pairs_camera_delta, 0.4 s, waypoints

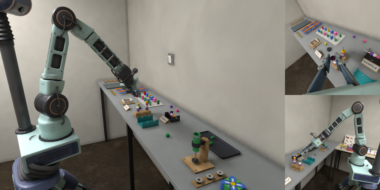R -38 -6 1215, 21 39 90, 97 4 -25, 19. Base. Camera 516, -3 -96 -30

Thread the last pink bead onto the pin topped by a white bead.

position x=+3 y=+1 z=+17 rotation rx=+0.2 ry=+0.4 rz=+0.1 grip=-6 | base forward=+0 left=+0 turn_left=+0.0
